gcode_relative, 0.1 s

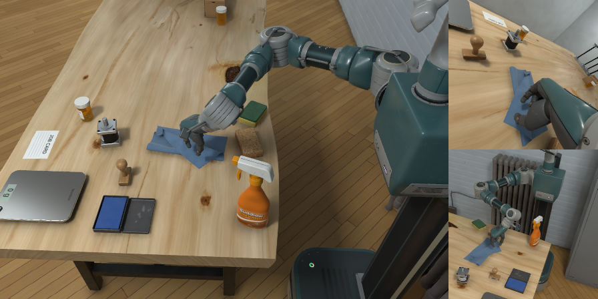R 565 -152 62, 1 0 -100, 71 -71 0, 15, tips 15 26 125, 15 68 126, 7 43 74, -10 40 66, -21 39 59. Camera 444 617 841, 3 -70 -71, -100 -4 0

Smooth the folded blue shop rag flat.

G91 G1 X-0.5 Y1.2 Z-9.7 A0.1 B0.0 C0.4 S14.5
